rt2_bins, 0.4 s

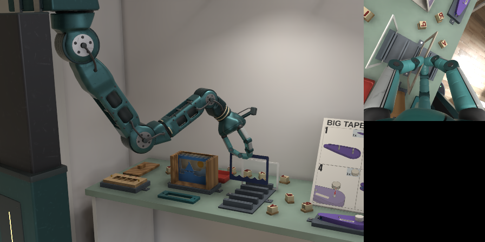R 564 -254 156, 9 -54 -84, -98 -20 3, 0, tips 0 -9 151, 6 3 150, -5 3 150. Camera -788 -1144 642, 73 64 -22, 65 -76 -2

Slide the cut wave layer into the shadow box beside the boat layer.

0 122 162 182 128 127 128 194 128 128 128 128 128 128 128 128 128
